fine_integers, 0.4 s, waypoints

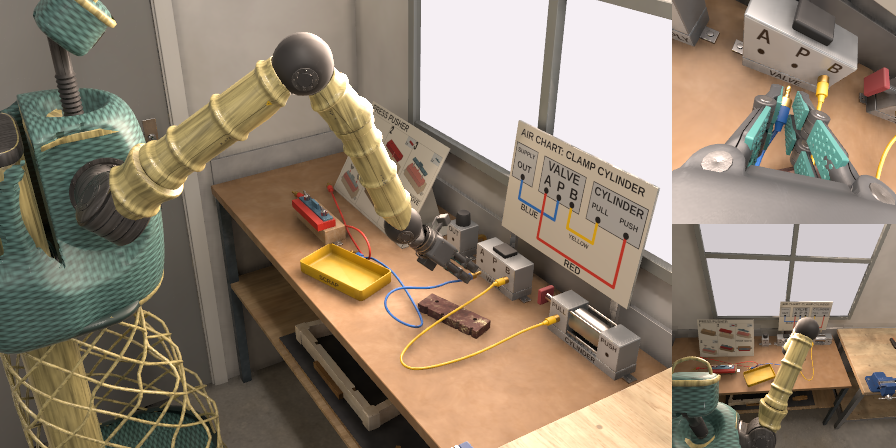R 824 -426 75, 70 -8 -71, 3 -99 14, 15. Camera -91 -1729 1109, 35 79 -49, 90 -43 -5
82416,-42615,7519,27980,1210,11431,1515

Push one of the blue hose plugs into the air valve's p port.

82401,-42632,7526,27978,1213,11448,44
